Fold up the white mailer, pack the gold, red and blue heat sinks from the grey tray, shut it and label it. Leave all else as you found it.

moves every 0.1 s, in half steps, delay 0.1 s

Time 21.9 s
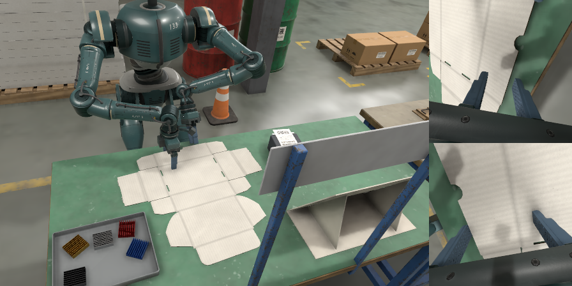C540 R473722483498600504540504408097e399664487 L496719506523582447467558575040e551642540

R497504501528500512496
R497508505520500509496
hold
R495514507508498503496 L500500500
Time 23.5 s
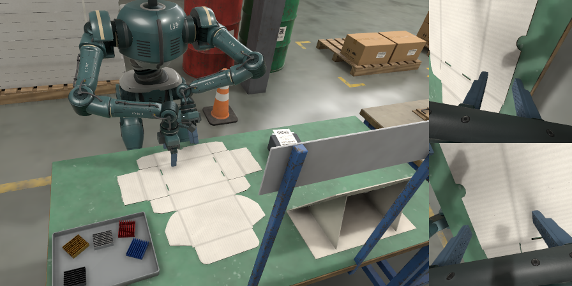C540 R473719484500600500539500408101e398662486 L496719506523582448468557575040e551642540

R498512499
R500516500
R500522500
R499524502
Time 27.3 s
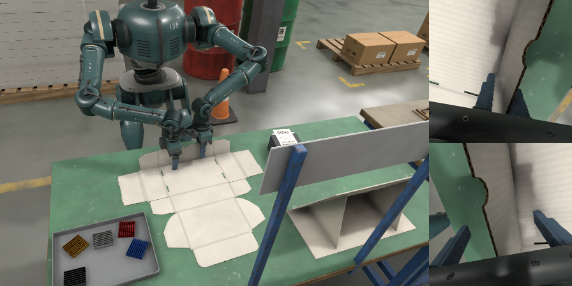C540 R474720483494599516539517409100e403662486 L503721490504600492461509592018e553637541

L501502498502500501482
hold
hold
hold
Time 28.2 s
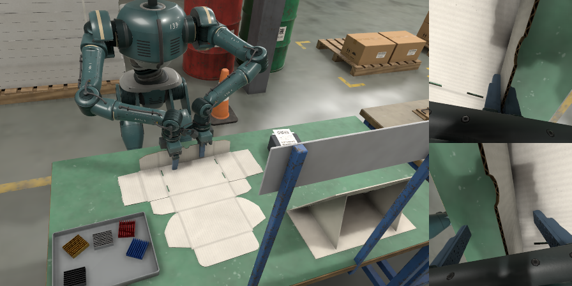C540 R474720483494599516539517410100e403662486 L503721490504600491462510592003e553637541

R487472505
R478430497
R473398489506502502460
R470412487518516498460
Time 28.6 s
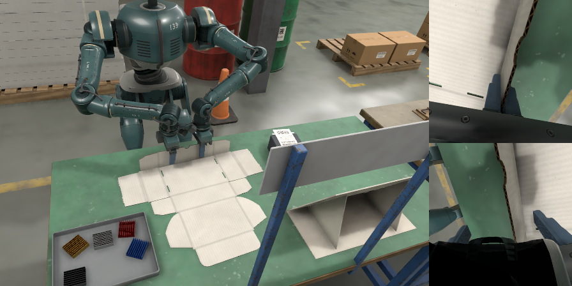C540 R470709483492598519539521410100e401660485 L503721490504600491461509592003e553637541

R473442486531532497460e466484494
R474456485538538497468
R476456486539540495500 L499498502
R475458483539540495500 L501478503502500501500
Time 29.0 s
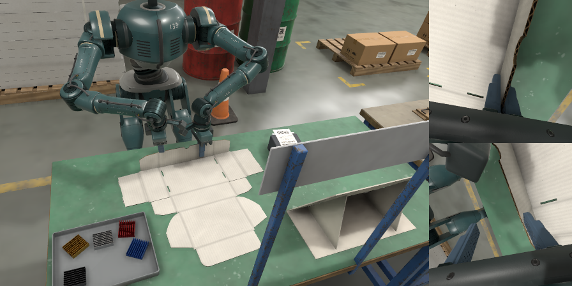C540 R464695480502591542518541411066e394655483 L503721490504600491461509592003e553637541

R475460480538538494500 L499454504
R477460480537538496500 L498442506502502501500
R479460478537538496500 L498442511
R479462474537538496500 L497444515500504500500e511460512
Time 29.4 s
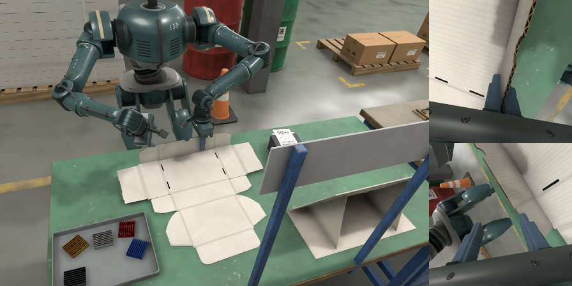C540 R459686475521575563495565424057e387656484 L503711491504600492462509592003e555632542

R480462472538540494500 L496444517
R481464470538540494500 L495444518502502501500
R481466468537538496500 L495446521502502501500
R483466464537538496500e474502506 L496448524502502501500
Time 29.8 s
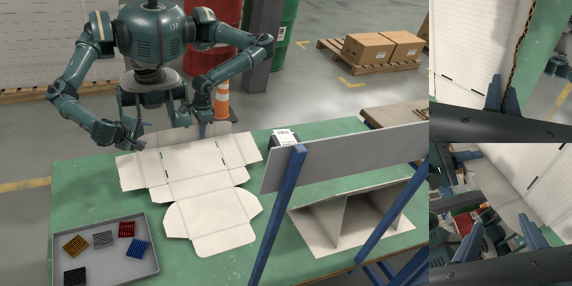C540 R455677469545554572479584450057e381658485 L503698495504600492464509593003e557625545

R484470463538538494500e471500507 L495448525502502501500
R485472458538540494500e474508509 L495448528500504500500
R486476457537540496500 L497450529
R490482454537538496500 L496452531502502501500
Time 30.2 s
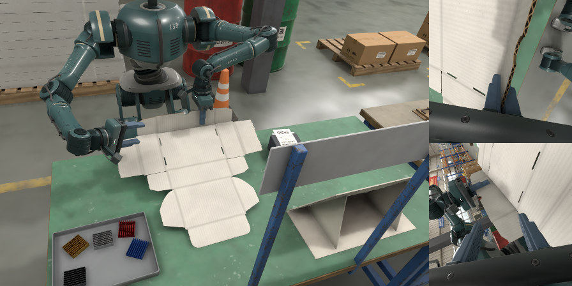C540 R451670460567531567473595484057e375659487 L502687501504600491466510593003e559619549

R491492453535538495500 L495454533502502501500
R495508453536540493500 L494454534
R498524460538540494500 L494454534502502501500
R504538476537538496500 L492454536502502501500
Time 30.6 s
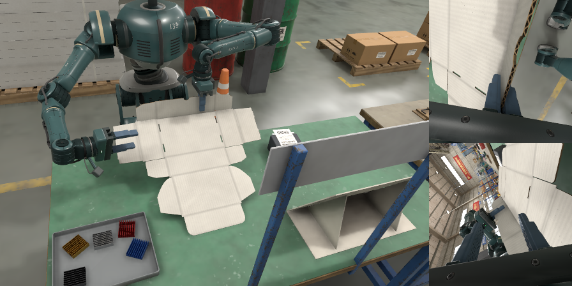C540 R449671449588509547478595523057e370665492 L501675509503600492467509594003e562612554

R506544492534536496500e468558546 L494458534e505474521
R503528499521524497500 L497476522500502500500
R500510500
hold
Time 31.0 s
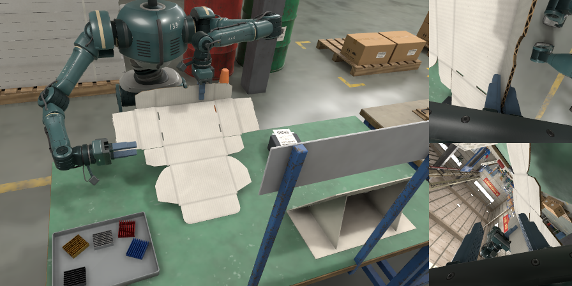C540 R450677448595500532486590542057e365673498 L500669514503600491468509594003e563609557

hold
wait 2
L497500501
hold
hold
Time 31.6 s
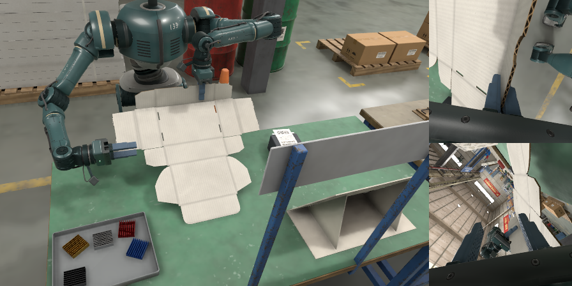C540 R450677448595500532486590542057e365673498 L500669514503600491468509594003e562609557

L500498500501500503500
hold
hold
R501532503
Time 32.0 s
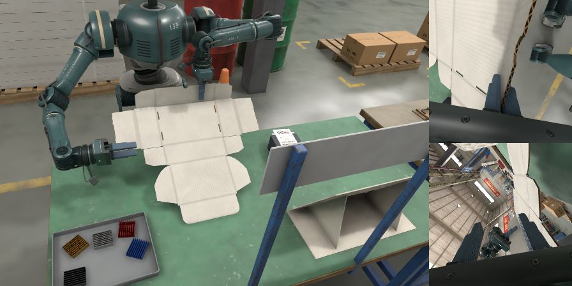C540 R450677448595500532486590542057e365673498 L500669514503600492468509594003e563609557

R500564507
R502578511
R510572514
R527562521
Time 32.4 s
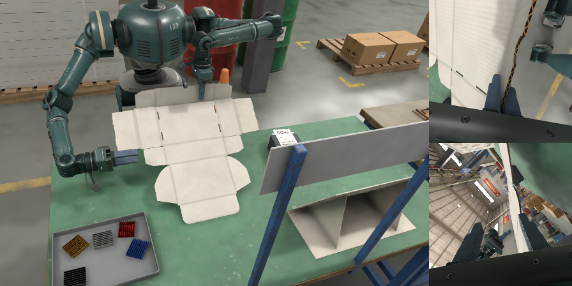C540 R451688449595500532486590542057e368677500 L500669514503600492468509594003e563609557

R541546525500500500479
R540526520
R531506511500500500460
R517500507500500500460
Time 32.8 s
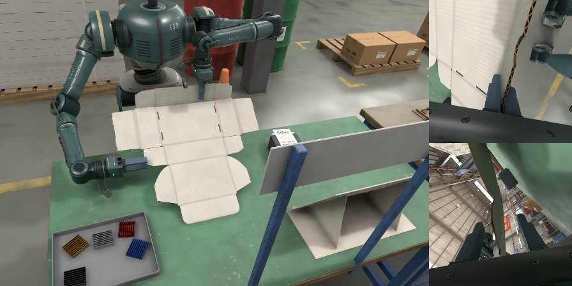C540 R458698453595500532486590542047e373682502 L500669514503600492468509594003e563609557

R505500503499500502462
hold
hold
hold
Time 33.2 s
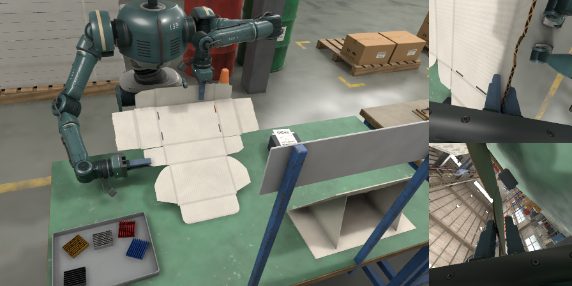C540 R460698454595500532486590541011e373682502 L500669514503600492468509594003e563609557

hold
hold
hold
hold
R498498499478500490500 L500498500501500503500
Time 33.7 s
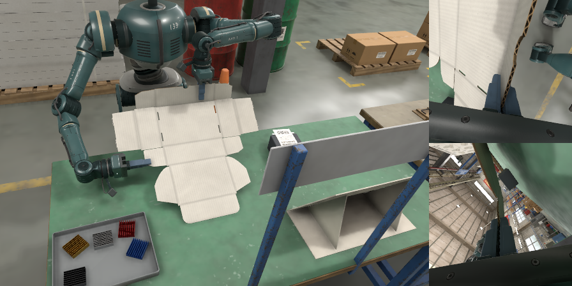C540 R460698454595500532486590542002e373682502 L500669514503600492468509594003e563609557

R500494500456500482500e501504503 L501498498503500502500
R499490502447500478500 L502496497505500503500
R497488505445500477500 L499494497505500503500
R496490509445498477500 L499496497
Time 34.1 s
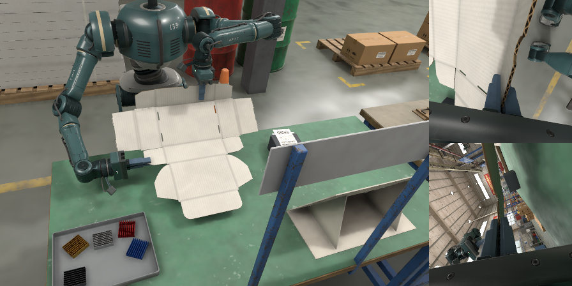C540 R460696454595497531499599513003e373684503 L500669513502600495468505595003e562609556

R498488511445498477500 L501496496502500504500
R497486515445496477500 L502496497504500505500
R496488517447496478500e497502505 L501496496503498502500
R495490518447496478500 L501496496503500502500
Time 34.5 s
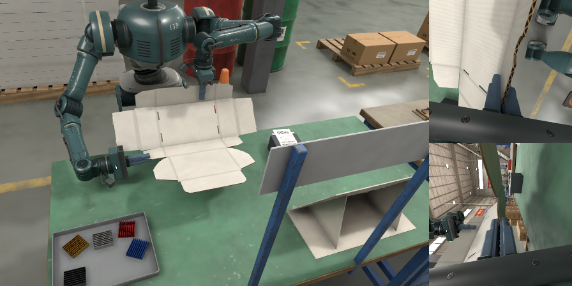C540 R459694457594494533516595474003e374686505 L500668513501600498468502595003e562610556

R494488520445496477500 L501496496502500504500
R494490523446496480500 L502496497502500504500
R493490524446496480500 L499496497503500502500
R489490527447496478500 L498496496503500502500
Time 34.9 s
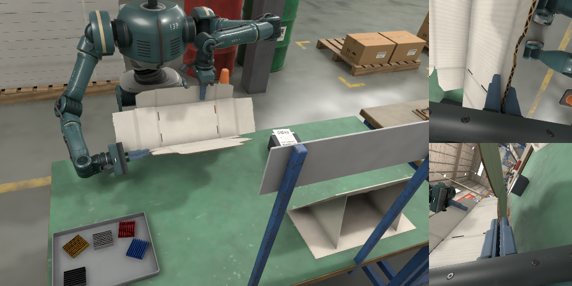C540 R458691461592493537530574440002e373687507 L501667512500600501468499595003e562610555

R490492529447494481500 L501496496503500502500
R490492529447494481500e487502508 L501496496502500504500
R493498524454494483500 L499500497
R501510491487500498500 L497520498488500497500
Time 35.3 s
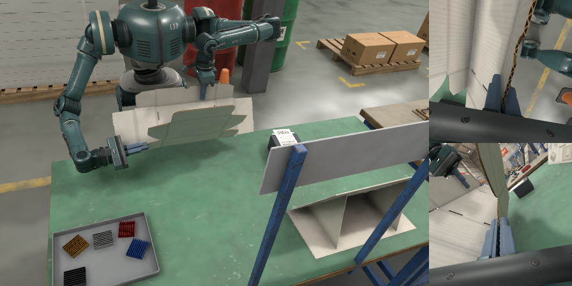C540 R456689468590494543542536417002e370689511 L501667511499600504468495595003e561610554

R509522458524508514500 L494542498472500491500
R513524446541510521500 L493552503466500489500
R513520446543510522500 L493552503468500490500e500506500
R511518449542510524500 L493552500469500489500
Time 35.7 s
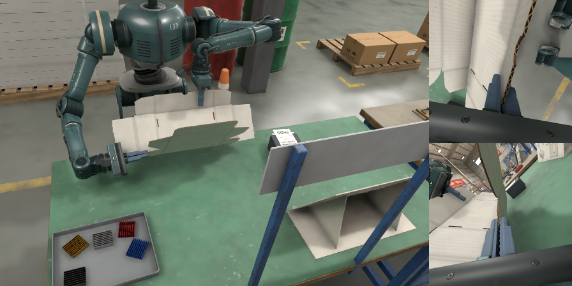C540 R457694459593496537533557425002e374688507 L499676511505599484468516593003e562612555

R508514457540508523524 L492548502469500489500
R504508476524504514500 L496530502481500492500
R501502491508502506500
L500500500
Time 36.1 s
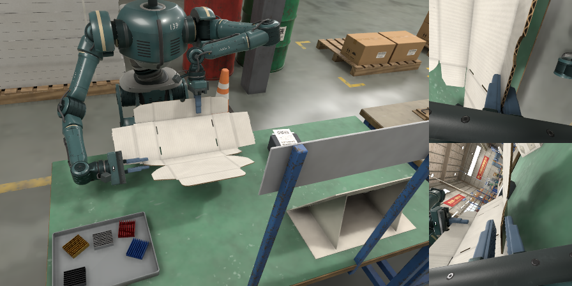C540 R459697451595500532521577439025e378685502 L498684512510594467470534589003e561614553

R501498498
hold
R497498498 L500500500501500498500
R471500490
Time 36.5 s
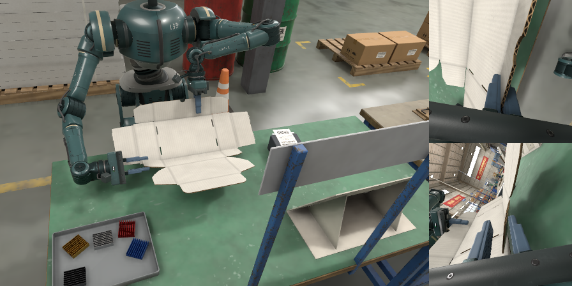C540 R459696451595500532521577439026e378685502 L498684512511594467470534589003e561614553

R446500480502502501474 L501504498
R448506477507508514500 L501526496506500502500
R464512478512516528500e450482502 L499550494512500503500
R474516478514518533500 L499562494513500506500
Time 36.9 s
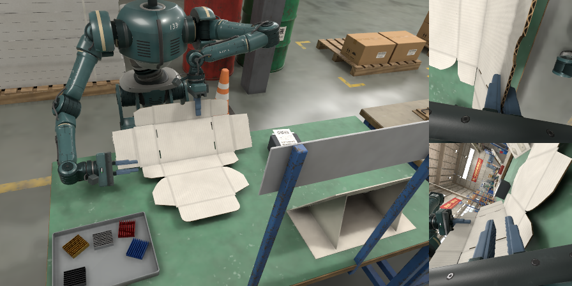C540 R449697447596506528512580441012e374683502 L498688511510595471470530590003e561615552

R478518475514518536500 L500566493513500506500
R481520475514518536500 L500568493514500505500
R484522474515518535500 L499568494514500505500
R490526476515518535500 L499566494514500505500e491530484
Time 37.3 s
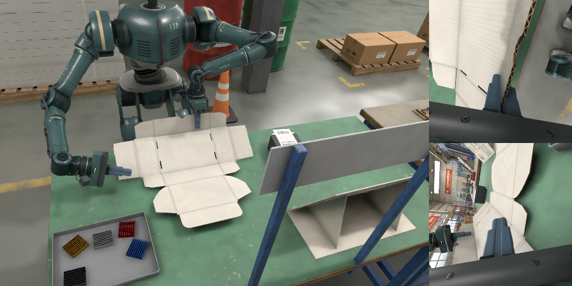C540 R444702441593533515478585453000e364677502 L498705510506598483469518593003e560626548

R497530476515520535500 L501562496514500505500
R503530478514520533500 L499556497514500505500
R508532481514518533500 L501550498515500506500
R511528483515518535500 L501540498515500506500
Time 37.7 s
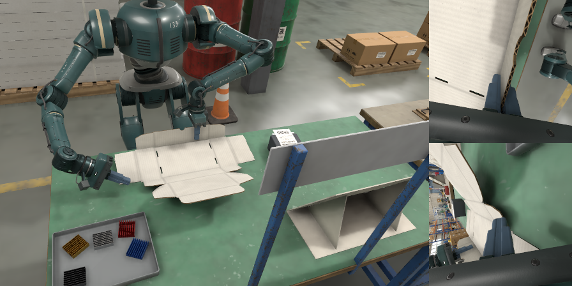C540 R445708437585552508453582466000e363673500 L497716509503600492469509595003e558631545

R515526486514516533500 L500530500514500505500
R508516491508510520500 L500516500
R504506498503504507500 L499506502504498501500
R500502500
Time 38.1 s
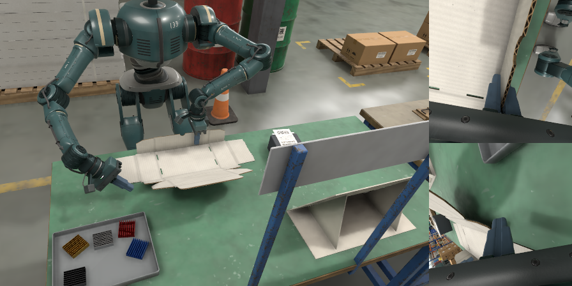C540 R447713434574567505436573478000e367669496 L498721509500600499468501595003e557635544

L499506502502500501500
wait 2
R528510512502498501500 L499504502
R556520521503496502500
R567522526504496501500
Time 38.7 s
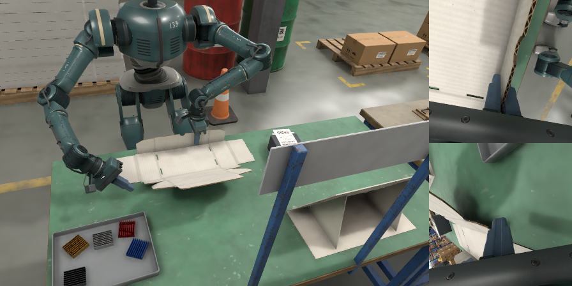C540 R449714435574567506435573478000e368670495 L498721509500600499468501595003e557635544

R557518527
R527500528502498501500
R500478532
R492462543
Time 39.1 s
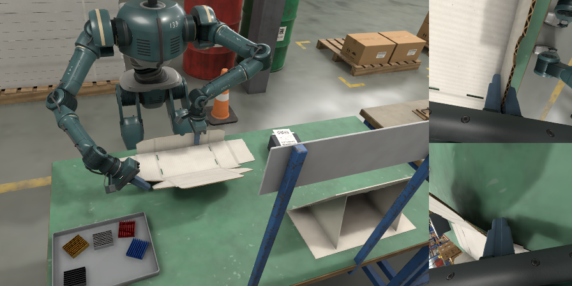C540 R460716441573568509435573478000e373672495 L498721509500600499468501595003e557635544

R499454558
R520460562 L500504500
R543470561e490494500
R561486549501500498500e514500493
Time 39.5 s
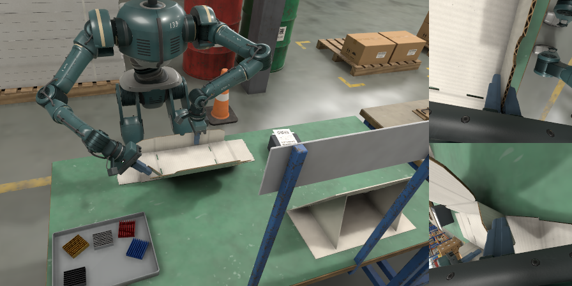C540 R462707455573568509435573478000e364670498 L497721509500600499469501595003e557635544

R570502536
R570518518
R565530503
R553536490
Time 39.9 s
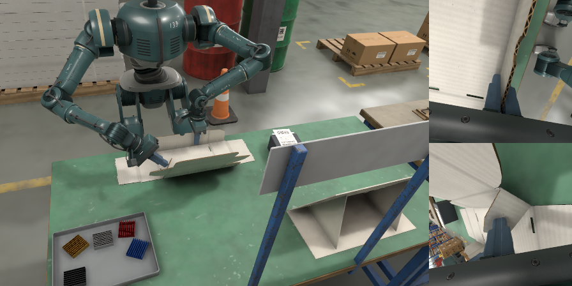C540 R475708461573568509435573479000e371672496 L497721509500600500468500595003e557635544

R532528485498496499500
R485482494488484497500
R438434509477470494500
R405426522472464495500
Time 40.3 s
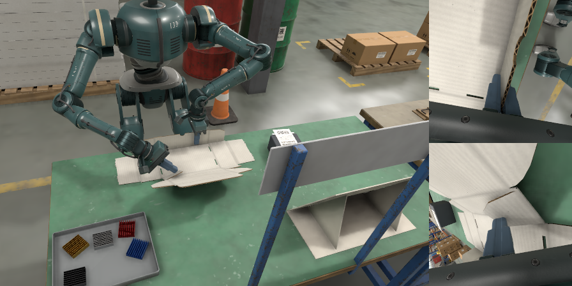C540 R481711460573567511437573472000e377674495 L497721509500600500468500595003e557635544

R394442534473462496500
R392460545475462495500
R390476555475462495500
R393492568475462495500e401456553
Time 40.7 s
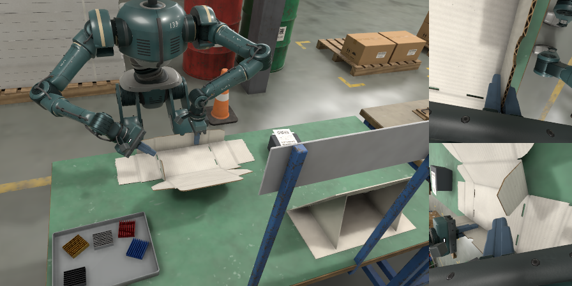C540 R456697469572567517454565439000e351665503 L497721509500600500468500595003e557635544

R403506579475460495500
R424526591472460495500
R451544597472462495500
R504558583475462495500
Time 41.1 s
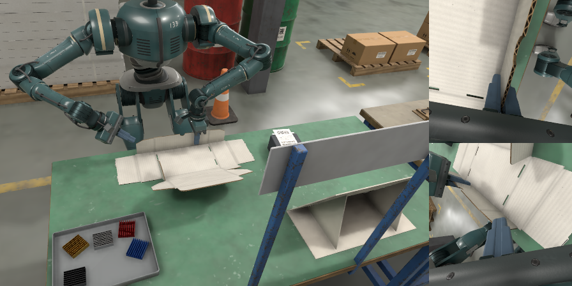C540 R438699484569569523474553419000e337658512 L497721509500600500468500595003e557635544

R550564551479464495500
R547544488493484500500
R525518435508506506500
R530504424514516507500
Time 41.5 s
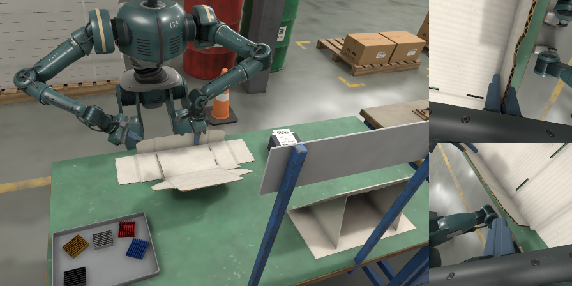C540 R444711494566570528495541409000e341665513 L497721509500600500468500595003e557635544

R548500436514518507500
R563500458514518507500
R567500480514516507500
R567500502513516506500e549514475
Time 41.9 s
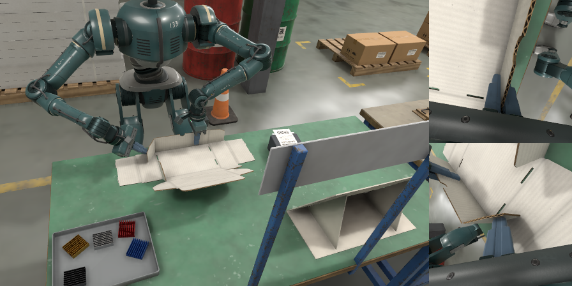C540 R453711480565571528482550415000e354671505 L497721508500600499468501595003e557635544

R565500518514518505500e541510482
R558500532514518505500
R546498543514516505500
R532500553515516506500
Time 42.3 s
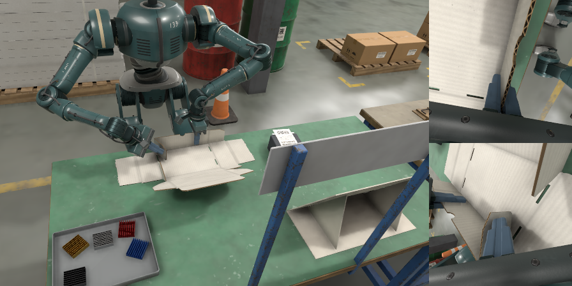C540 R467711483565571527469558424000e364674501 L497721509500600499468501595003e557635544

R516494552515516506500
R482464516515516506500
R447434471517518507500
R425430451519518508500
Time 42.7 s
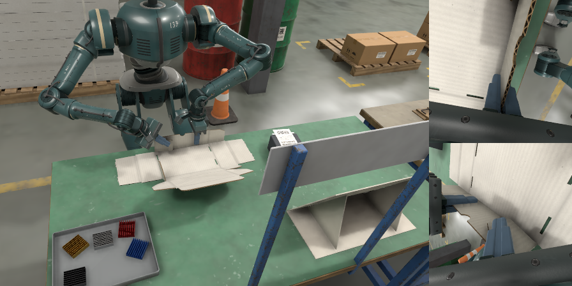C540 R470708492565571527458564436000e363674501 L497721509500600499468501595003e557635544

R418438449519518508500
R410450448519518508500
R404462449519518508500
R399476453519518508500
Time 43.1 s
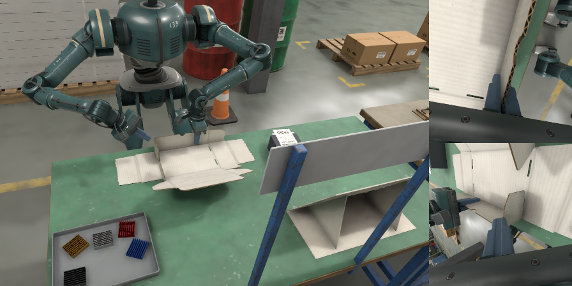C540 R452694481565571528445569453000e351664503 L497721509500600499468501595003e557635544

R397488456519518508500
R393508458519518508500
R402522467516516508500
R440518481510510507500
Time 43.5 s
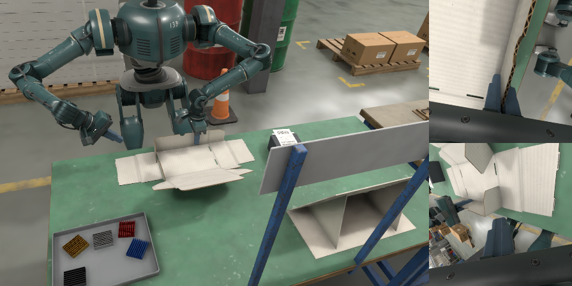C540 R429691471565570529436571471000e340656509 L497721509500600499468501595003e557635544

R482506495
hold
R501502498500500500500
R501502498
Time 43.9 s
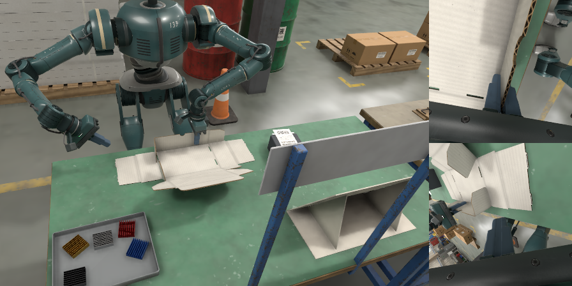C540 R421694469564571529433571477000e337654511 L497721509500600499468501595003e556635544

R501508496498502499500e497494501 L499502502501500503500
R499548477486510495500 L502492501497500512500
R498592457476520493500 L503482502493500522500
R504608459478520493500 L505478503493500524500
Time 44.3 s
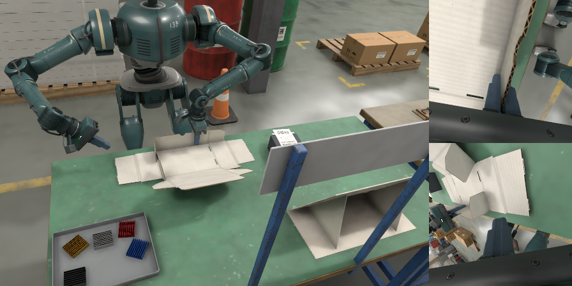C540 R421698466567571524433571477000e336654511 L498720509497600498468501595003e558635546

R514598469485516494500 L503480502493500524500
R532566485 L502490501
R543528500
R546492507 L498504499501500503500
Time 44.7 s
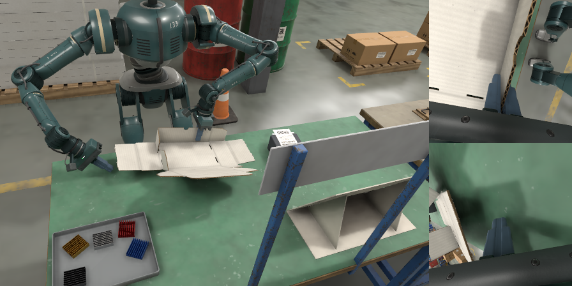C540 R424718460572569508434571476000e340663513 L499716509484599494468501595003e565635553

R544468510497500498524 L498508499501500498500
R537452503489490488500 L497514498504500491500
R532448493484480477538 L494520498506500485500
R541458489482478473500 L494522498507500483500
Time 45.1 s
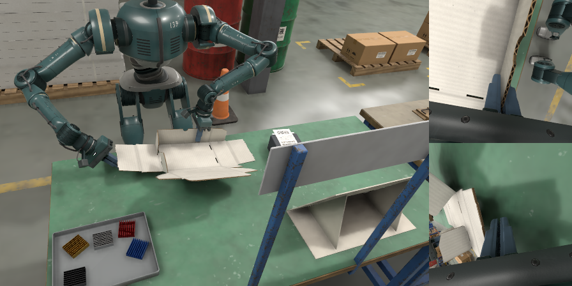C540 R433712461574567507437572472007e342664511 L498717509488599495468501595003e562635551

R553468490482480473536e529524486 L497520501508500484500
R563478492483480472500 L499510502507502490500
R568486493483478472533
R571498492483478472500
